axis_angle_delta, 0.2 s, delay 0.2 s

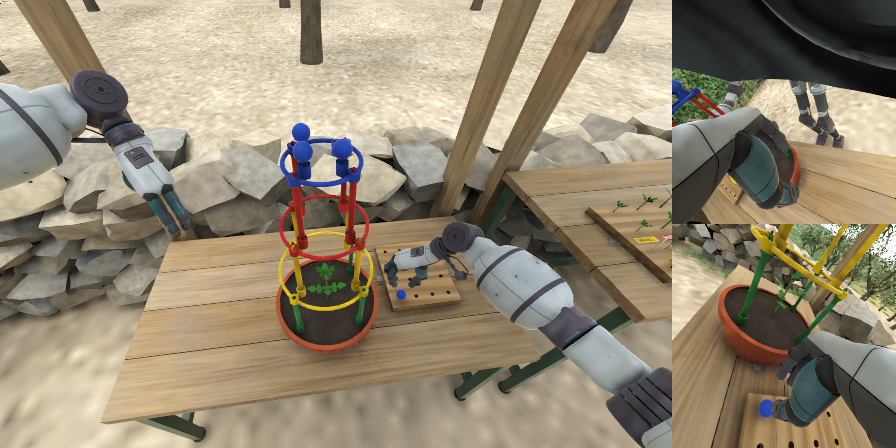R 629 -190 143, -1 1 -100, 19 98 0, 34, tips 21 31 153, 34 85 155, 9 85 154. L 546 393 483, -2 -1 -100, 60 80 -2, 56, tips 22 -19 153, 33 -96 154, 9 -96 154. Head 3 46. Camera 136 4 908, 70 4 -72, 5 -100 0

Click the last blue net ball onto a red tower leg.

right position: 0.3 -0.9 -3.9; rotation: -0.37 -0.92 -0.13 0.4; gripper: 3.4; thumb: 0.0 0.0 0.0; index: 0.0 0.0 0.0; middle: 0.0 0.0 0.0
left position: 0.0 0.0 0.0; gripper: 5.6; thumb: 0.0 0.0 0.0; index: 0.0 0.0 0.0; middle: 0.0 0.0 0.0
